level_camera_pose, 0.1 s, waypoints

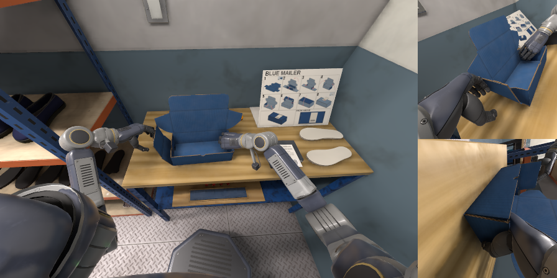R 95 568 450, 1 73 69, -100 7 -6, 6, tips 13 37 124, 21 57 124, 4 57 125, -12 56 121, -28 56 110. L -248 474 375, 34 93 12, -47 28 -84, 44, tips 15 -17 124, 21 -76 125, 4 -76 125, -13 -78 122, -28 -79 109. Base. Camera 590, 0 77 64, 100 0 0
R524642362501573569400507494006t500500500i500500500m500500500r500500500l500500500 L438619344534593512453528416044t500500500i500500500m500500500r500500500l500500500 B500500500

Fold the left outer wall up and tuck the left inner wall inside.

R523645362501571570400507494000t503512497i500498499m500497499r501497499 L446615344535592520437539433044
